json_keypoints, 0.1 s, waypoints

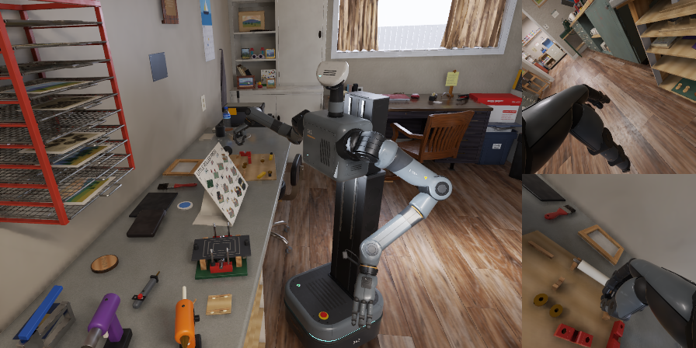R 165 -818 891, 0 1 -100, 88 -48 -1, 6, tips 17 36 123, 25 59 124, 6 58 125, -14 42 57. L 240 435 634, 0 0 -100, -71 -70 0, 96, tips 17 13 122, 29 -106 123, 6 -107 125, -18 -107 121. Base. Camera 902 1078 1568, -38 -83 -41, -90 43 -4
{"right": {"points": [164.8, -818.8, 1010.8, 153.1, -811.5, 890.9, 176.1, -824.3, 890.7], "thumb": [17.5, 35.9, 122.6], "index": [24.6, 59.3, 124.0], "middle": [5.6, 58.1, 124.7], "ring": [-13.5, 42.4, 56.6]}, "left": {"points": [239.7, 435.6, 754.0, 198.3, 394.3, 634.2, 280.7, 475.9, 633.7], "thumb": [16.9, 12.7, 121.9], "index": [29.1, -106.0, 123.5], "middle": [5.6, -106.9, 124.6], "ring": [-18.0, -107.0, 121.0]}, "base": [0.0, 0.0, 0.000]}

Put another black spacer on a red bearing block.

{"right": {"points": [212.3, -793.4, 1040.7, 204.1, -788.8, 920.6, 221.4, -798.7, 920.7], "thumb": [18.1, 48.1, 118.2], "index": [24.7, 55.3, 122.7], "middle": [5.6, 49.7, 120.7], "ring": [-13.3, 41.7, 56.9]}, "left": {"points": [239.5, 435.4, 753.6, 198.0, 394.1, 633.8, 280.6, 475.6, 633.3]}, "base": [0.0, -0.2, 0.000]}
